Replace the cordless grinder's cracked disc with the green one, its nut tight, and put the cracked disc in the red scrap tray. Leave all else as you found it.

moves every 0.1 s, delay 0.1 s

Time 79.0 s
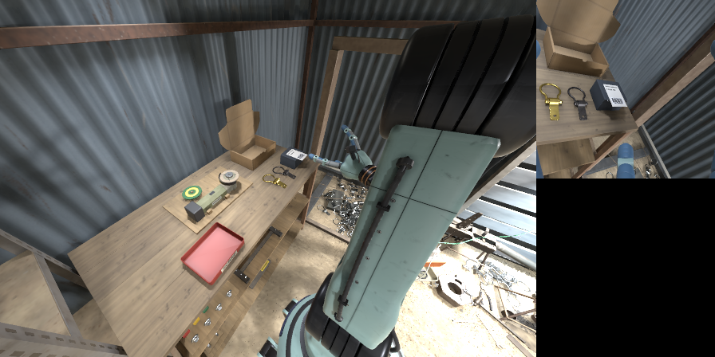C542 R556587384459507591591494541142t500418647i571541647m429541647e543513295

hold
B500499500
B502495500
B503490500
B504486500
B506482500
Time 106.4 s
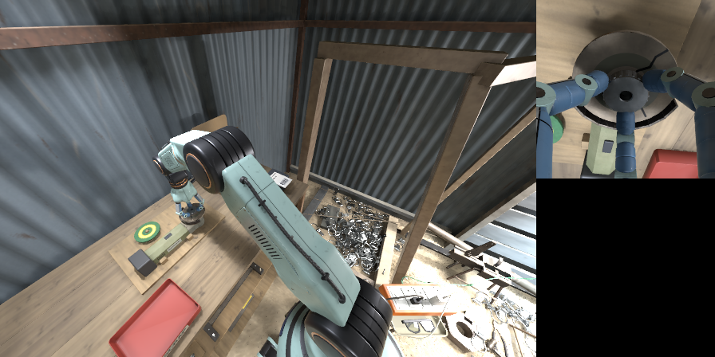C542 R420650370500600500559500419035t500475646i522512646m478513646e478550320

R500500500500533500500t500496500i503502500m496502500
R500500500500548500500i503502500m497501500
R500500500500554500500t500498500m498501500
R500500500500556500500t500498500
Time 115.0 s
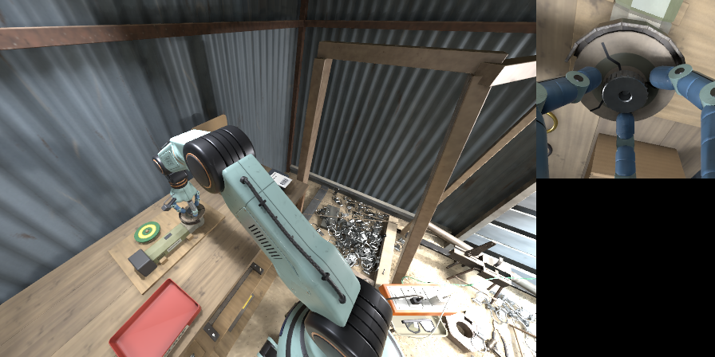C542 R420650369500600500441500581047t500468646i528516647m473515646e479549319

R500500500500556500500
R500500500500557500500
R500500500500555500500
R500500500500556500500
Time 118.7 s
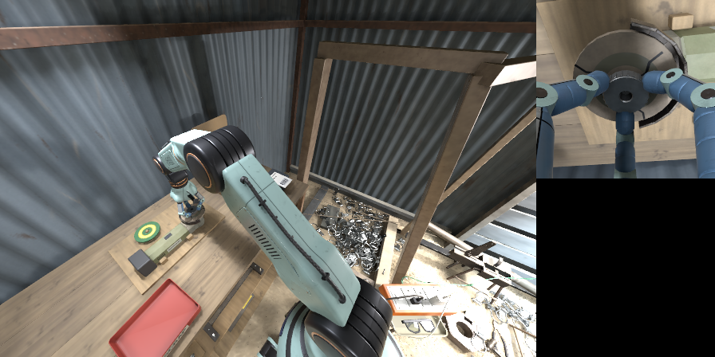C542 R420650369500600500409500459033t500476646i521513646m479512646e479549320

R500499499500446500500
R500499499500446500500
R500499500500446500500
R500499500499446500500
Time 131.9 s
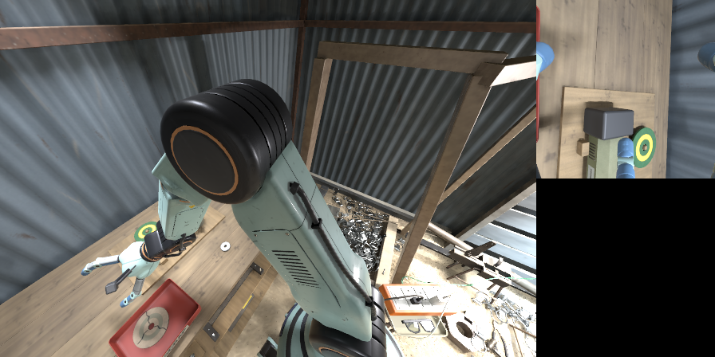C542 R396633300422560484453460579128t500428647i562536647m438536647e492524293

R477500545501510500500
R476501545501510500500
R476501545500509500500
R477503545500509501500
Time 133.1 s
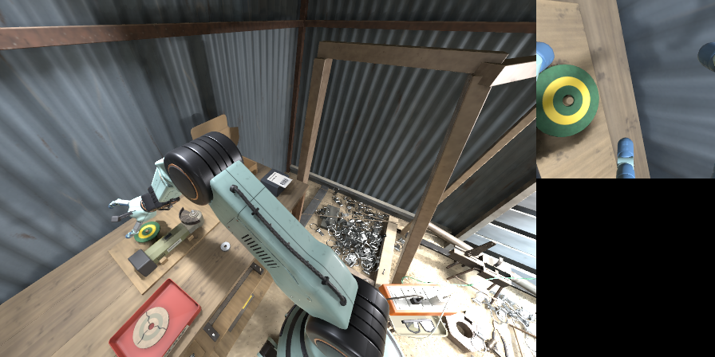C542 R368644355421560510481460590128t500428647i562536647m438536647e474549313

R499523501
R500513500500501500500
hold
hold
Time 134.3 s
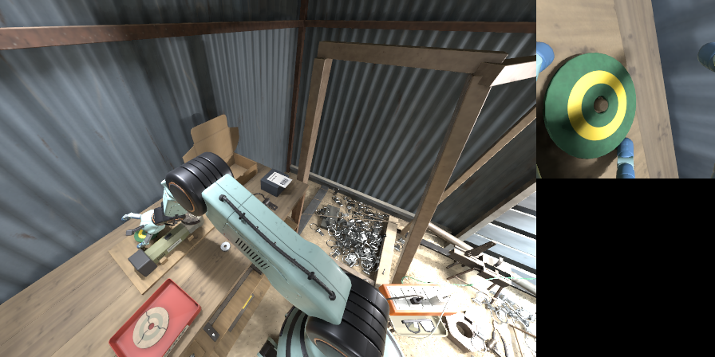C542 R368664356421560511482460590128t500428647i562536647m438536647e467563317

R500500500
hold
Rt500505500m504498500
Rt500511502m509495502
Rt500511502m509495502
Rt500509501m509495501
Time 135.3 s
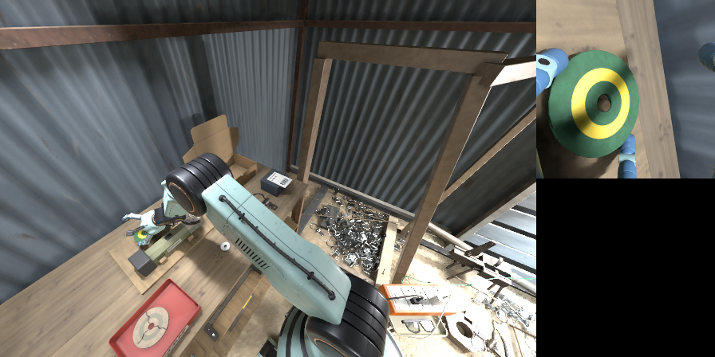C542 R368664356421560511482460590116t500440649i562536647m445534648e467563317

Rt500512501
hold
hold
R499492501
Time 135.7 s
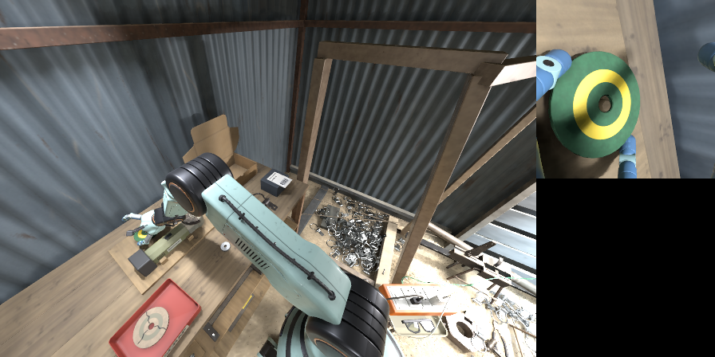C542 R368664356421560511482460590115t500442650i562536647m444535648e467563317

R499483501
R499475500500498500500
R500470500500496500500
R501466501500493500500
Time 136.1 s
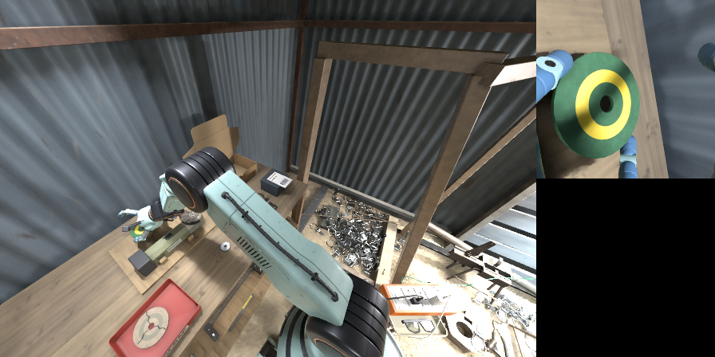C542 R368656356421560509480460590115t500443650i562536647m444536648e469559316

R502464501500490500500
R507465503500486500500
R514467505500483500500
R523475508499481500500
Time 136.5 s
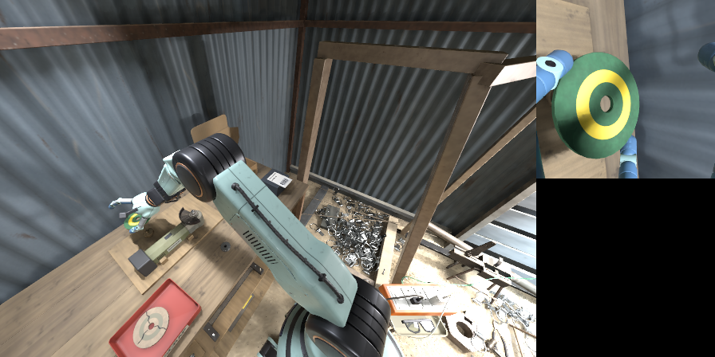C542 R370640356420560496465460585115t500443650i562536647m444536648e474552317

R529485509499481500500
R532494509500481500500
R532499509500481500500
R532502509499480500500
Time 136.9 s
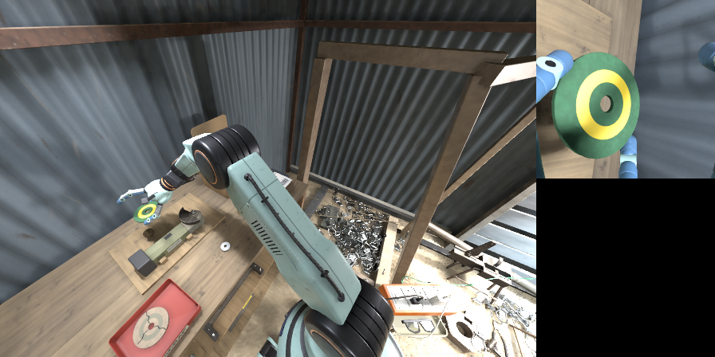C542 R382635359425560474443460572115t500443650i562536647m444536648e481551323

R532502509499480500500
R532503509499481500500
R533503509500481501500
R534502510500481501500
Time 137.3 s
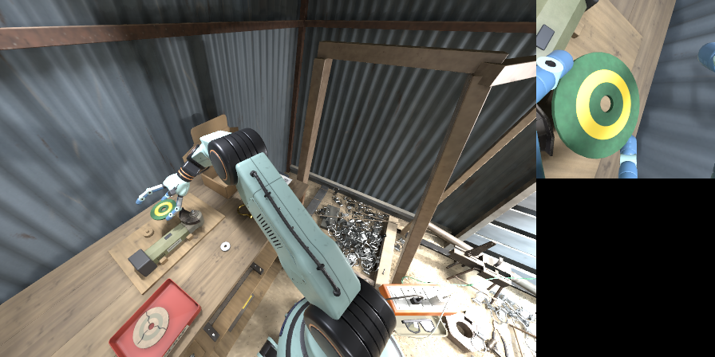C542 R397636362435561453425460553115t500443650i562536647m444536648e484556331

R537502510499481500500
R537504510499483500500
R534505509500486500500
R525510506500489500500
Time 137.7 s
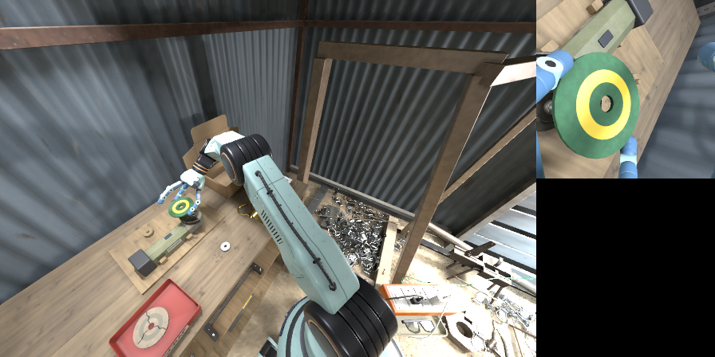C542 R413637366450561438414460532115t500443650i562536647m444536648e488564338

R514515503499493501500
R505512501
R501503500500499500500
hold
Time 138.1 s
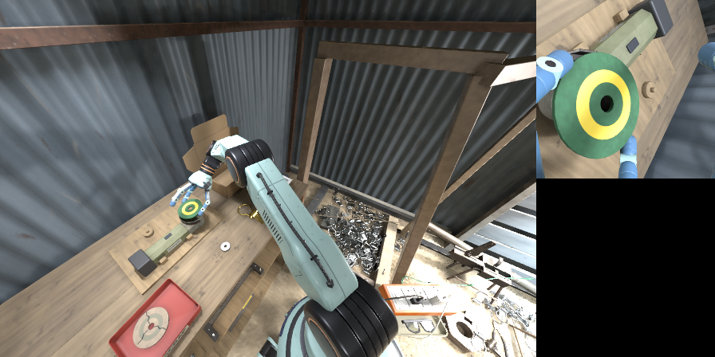C542 R419642367455560434412460524115t500443650i562536647m444536648e489569342

hold
hold
R501501501
R503502501
R502504501
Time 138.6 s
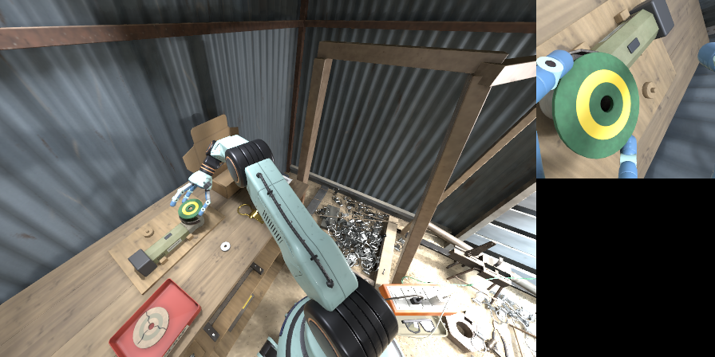C542 R419642368455560434411460524115t500443650i562536647m444536648e489569342

R501504501
R500505500
R500505500
R500505500
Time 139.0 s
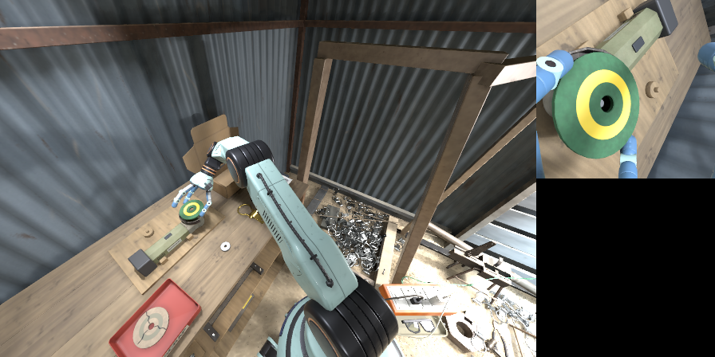C542 R420644368455560434411460524115t500443650i562536647m444536648e489570343

R500505500
R500505500
R500505500
R500505500
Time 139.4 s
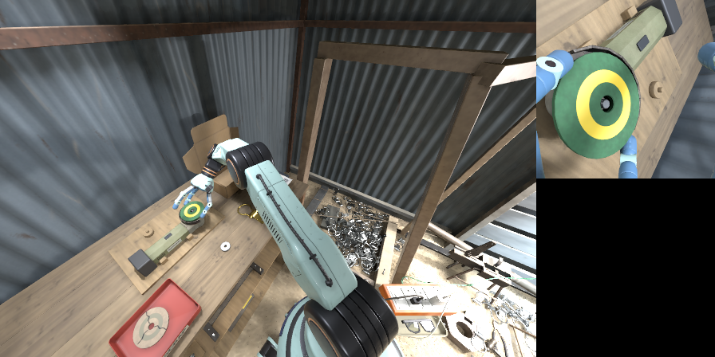C542 R420646368455560434411460524115t500443650i562536647m444536648e489571343

R500505500
R500504500
R500504499
R500503500
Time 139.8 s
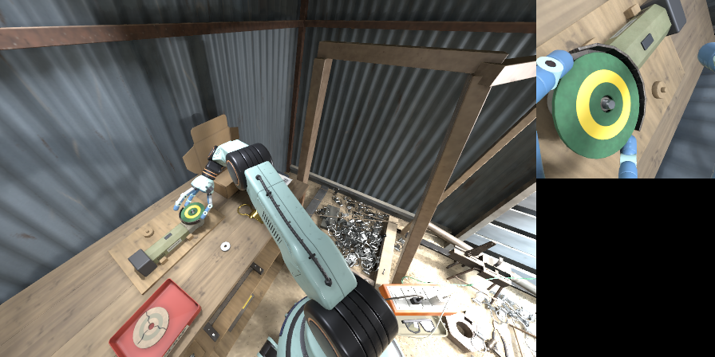C542 R420648368455560434411460524115t500443650i562536647m444536648e489573343

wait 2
Rt500500501m498501500
Rt500502501
Rt500504502
Rm499499501
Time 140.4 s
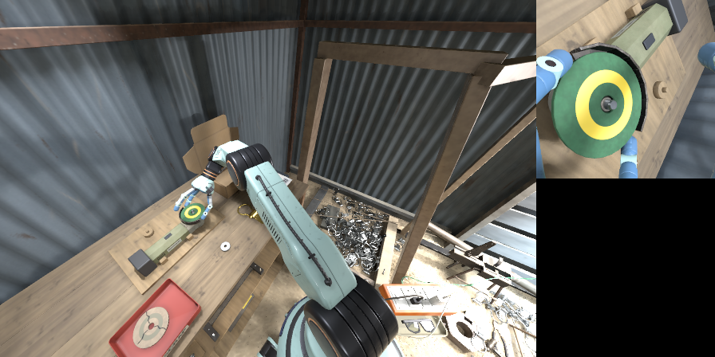C542 R420649368455560434411460524117t500442651i562536647m442538648e489573344

Rt500502501
Rt500498501
Rt500495500m499500501
Rt500491499m497502500
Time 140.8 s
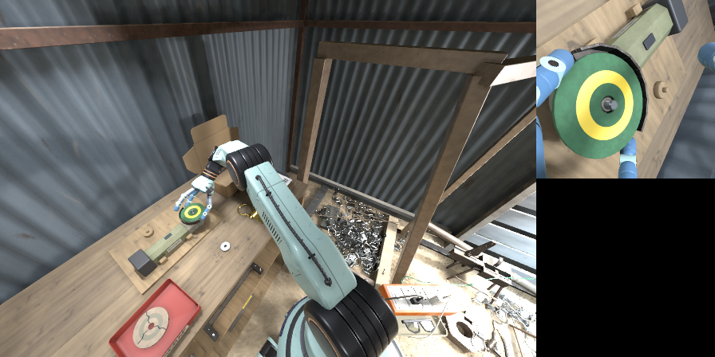C542 R420649368455560434411460524117t500442652i562536647m441537648e489573344

Rt500488497m496503499
Rt500488497m495501499
Rt500490497m496500499
Rt500493497m497499499
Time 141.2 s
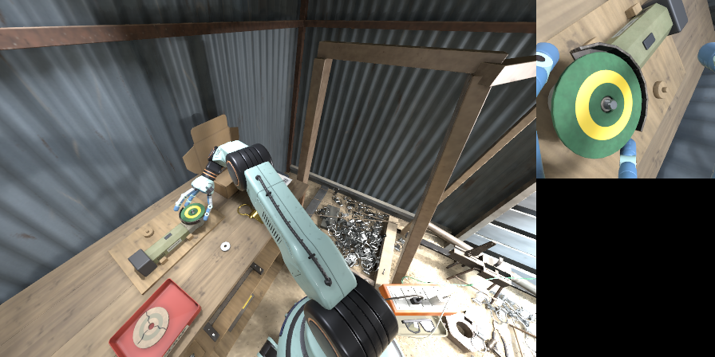C542 R420649368455560434411460524129t500429650i562536647m437540648e489573344

R501498499t500504498i495497500m502497499
R501484499501500500500t500513499i490494500m508494499
R503471497503498501500t500513499i490494500m509494499
R513475490509495502500t500508499i490494500m509494499
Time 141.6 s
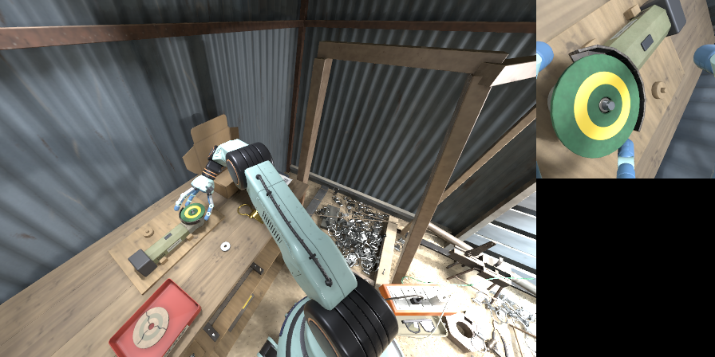C542 R420646367455560434411460524122t500431647i557533647m439536647e489571343

R523487482514492502500t500504500i490494500m510494500
R529495478518488502500t500504500i490494500m511494500
R532499476522484502500t500506500i490494500m511494500
R534499474525480501500t500508500i490494500m511494500
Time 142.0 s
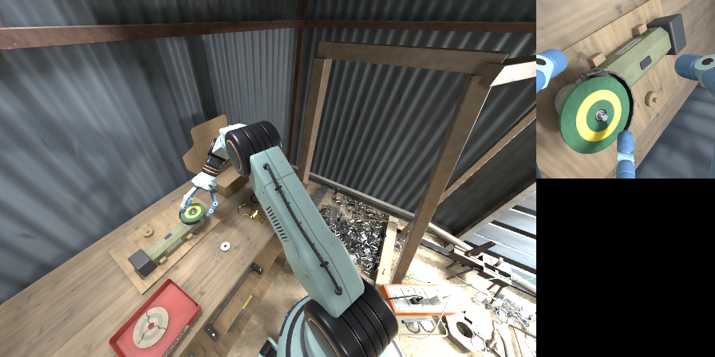C542 R429640361460571442411454505096t500440647i545526647m451528646e493551334

R535500472527477499500t500509500i490494500m511494500
R537502470528473497500t500509500i495497500m510494500
R537506470529470495500t500509500i496497500m509495500
R530519475526470493500t500512500i497498500m504497500
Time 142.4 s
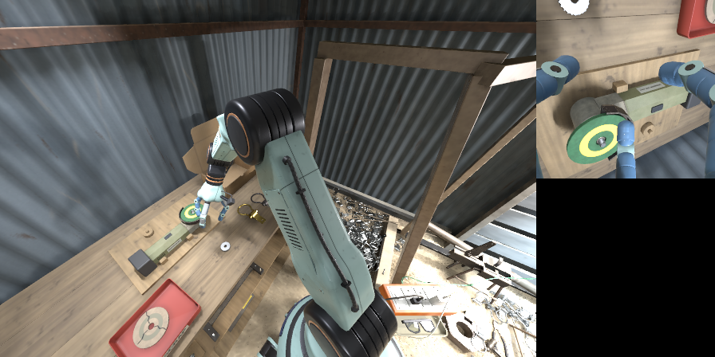C542 R445641349475590464418461458071t500451647i534520647m464521647e500531317

R522533481523471492500t500512500i497498500m503498500
R511541490519476492500t500503499i494497499m506497499
R502540496514482493500t500504500i499500500m501499500
R499532499509488495500t500505499i495497499m505497499
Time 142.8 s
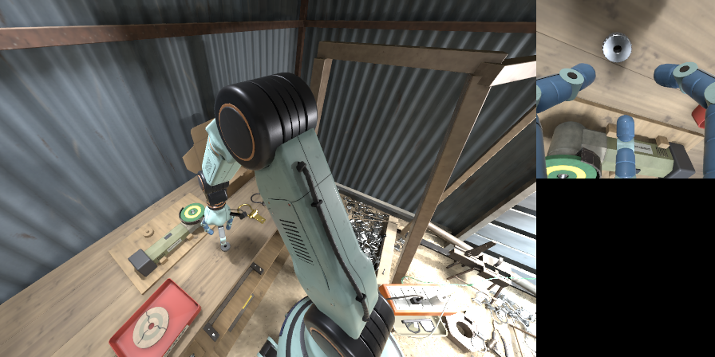C542 R456654342494599492443490419055t500463646i530517646m470517646e499526307

R499524500505494497500t500503500i502501500m498501500
R500513500
hold
R501500500500500500500
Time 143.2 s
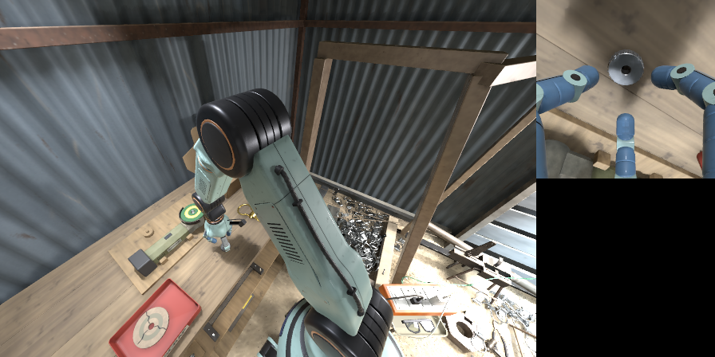C542 R456664342500600500452500412052t500466646i529517646m471517646e492531309

hold
R500500500
R500501500
R500508500
R501515500
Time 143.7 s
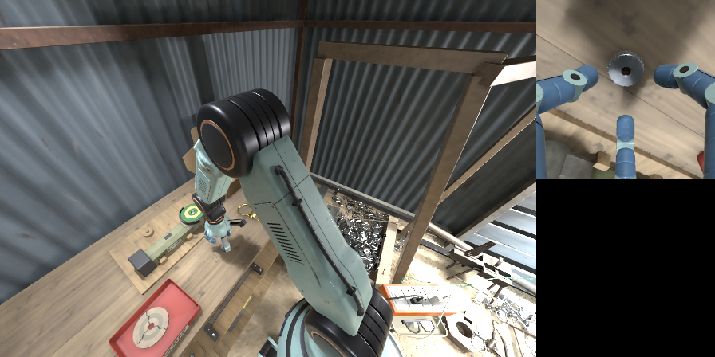C542 R456665342500600500452500412054t500466646i530518646m470517646e492531310

R501518500
R501518500
R500515500
R500511500
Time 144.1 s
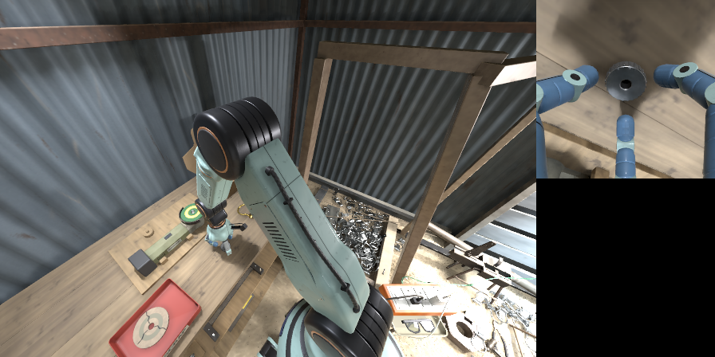C542 R456672341500600500452500412054t500466646i530518646m470517646e489535313

R500506500
hold
hold
Rt500504500i496498500m503498500
hold
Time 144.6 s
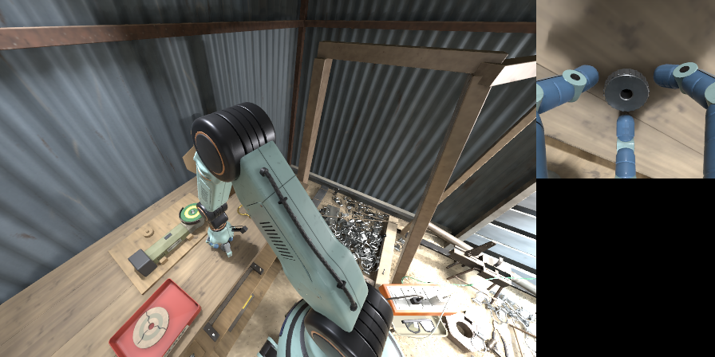C542 R456675342500600500452500412054t500466646i530518646m470517646e487537314

Rt500504500m503498500
Rt500504500i497498500m503498500
Rt500504500i497498500m503498500
Rt500504500i497498500m503498500
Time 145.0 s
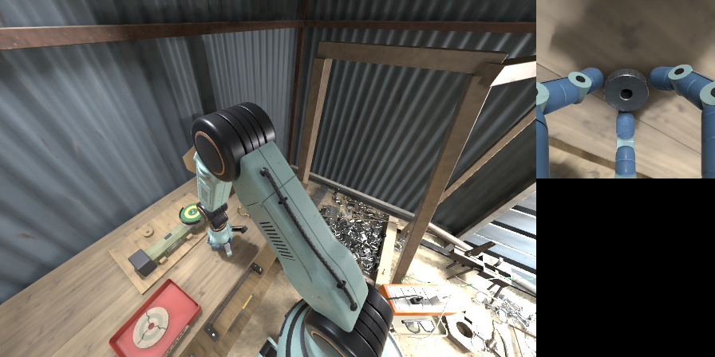C542 R456675342500600500452500412045t500471646i526515646m473515646e487537314

Rt500504500i497498500m503498500
Rt500504501i497498501m503498501
Rt500499500i497498500m503499500
Ri501500500m504498500
Rt500504499i496498499m503499499
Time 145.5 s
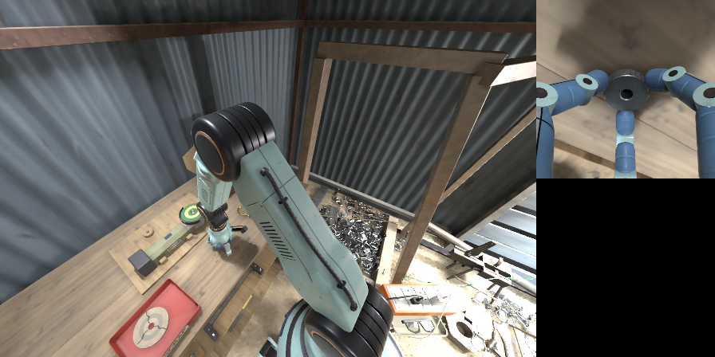C542 R456675342500600500452500412037t500475647i523513647m477513647e487537314

Rt500510497i491495496m508496496
Rt500511497i488493495m511494495
hold
hold
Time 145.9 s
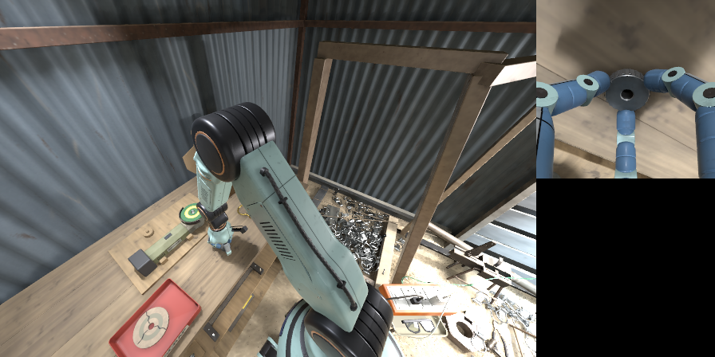C542 R456675342500600500452500412034t500476646i522513646m479513646e487537314

R500490500
R500479500500499500500
R500470500500496500500
R500463500500492500500i488493495
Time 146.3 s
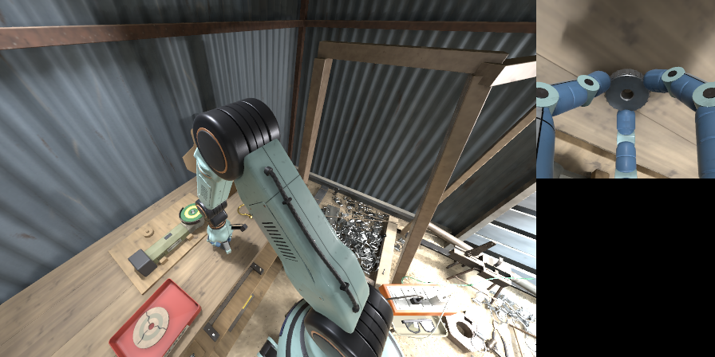C542 R456670342500600500453500412034t500477647i522513646m479513646e490534312

R499457500500486500500t500510496i486493494m512492495
R498454502500481500500t500512495i485492493m513491494
R490456508500476500500i484491493m514491494
R481463515499473499500
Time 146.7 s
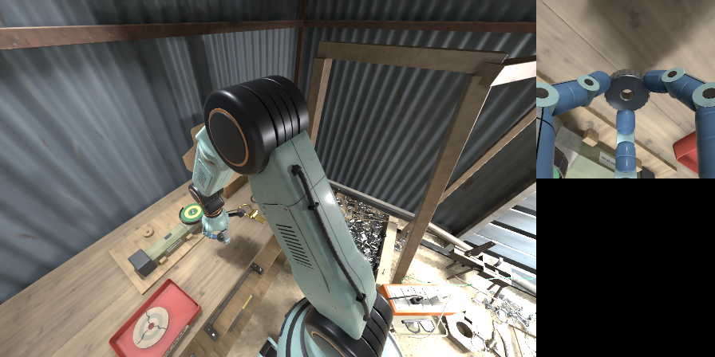C542 R456652342499600500471500404033t500477646i522513646m479512646e498525304

R470478523499472499500
R463492528500471500500
R460499530500470500500
R461501529500471500500
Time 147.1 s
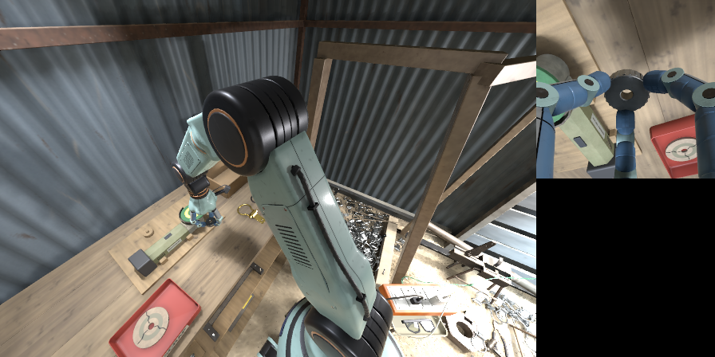C542 R444641351500600500514500401033t500477646i522513646m479512646e496527306

R462502529500475501500
R464503528500478501500
R469505523501483501500
R476507518501488501500
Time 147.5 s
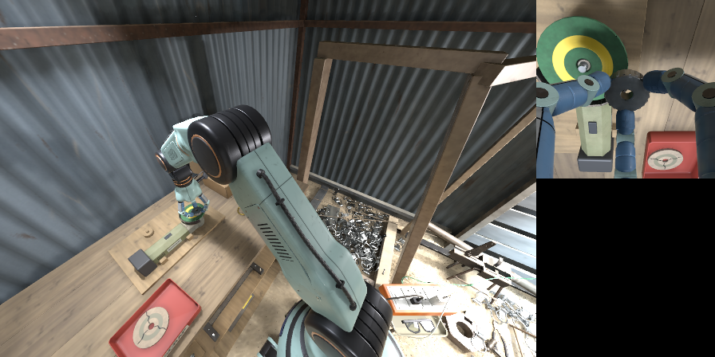C542 R427642364501600499551499414033t500477646i522513646m479512646e485540315

R485510512500492501500
R494512505500496501500
R498508502i485492494m515492494
hold
